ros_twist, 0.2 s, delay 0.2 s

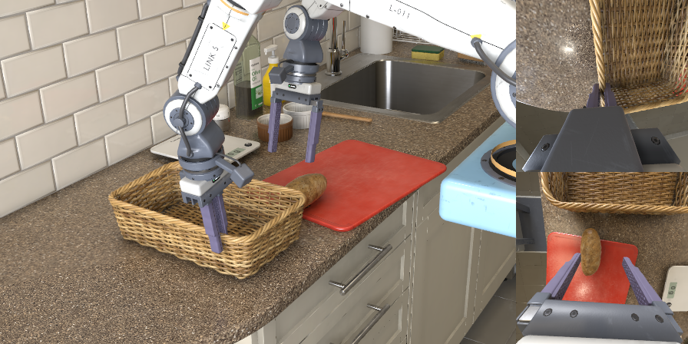R 825 -148 115, 3 21 -98, 100 -7 1, 80. L 772 149 72, 0 -16 -99, 0 -99 16, 8. Camera 114 923 641, 54 -73 -40, -81 -58 -4

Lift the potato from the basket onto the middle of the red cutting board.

right_twist: {linear: {x: -0.038, y: -0.001, z: -0.134}, angular: {x: 0.00, y: 0.00, z: 0.00}}
right_gripper: {position: 0.080}
left_twist: {linear: {x: 0.000, y: 0.000, z: 0.000}, angular: {x: 0.00, y: 0.00, z: 0.00}}
left_gripper: {position: 0.006}
